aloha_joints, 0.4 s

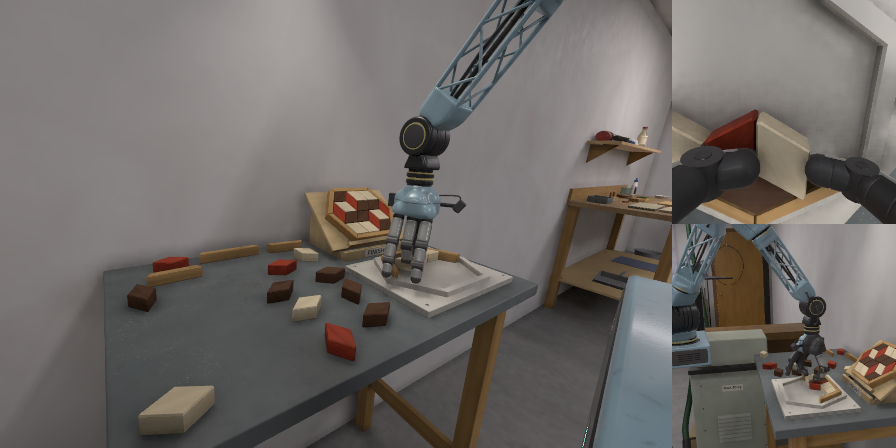R joints 58 34 35 120 -31 37 -114, 534 -273 50, -3 2 -100, -36 93 3, 30, tips 0 -29 158, 30 101 173, 0 25 160, -30 102 173. Torso joints 505. Base. Camera 183 343 295, 68 -69 -24, -70 -71 7
[1.020, 0.594, 0.605, 2.091, -0.546, 0.650, -1.983, 0.20, 0.000, -0.029, 0.158, 0.030, 0.101, 0.173, 0.000, 0.025, 0.160, -0.030, 0.102, 0.173, 0.505, 0.000, 0.000, 0.000]

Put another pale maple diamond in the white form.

[1.013, 0.604, 0.598, 2.085, -0.553, 0.646, -1.978, 0.10, 0.000, -0.027, 0.157, 0.030, 0.107, 0.170, 0.000, 0.020, 0.157, -0.030, 0.107, 0.170, 0.505, 0.000, 0.000, 0.000]
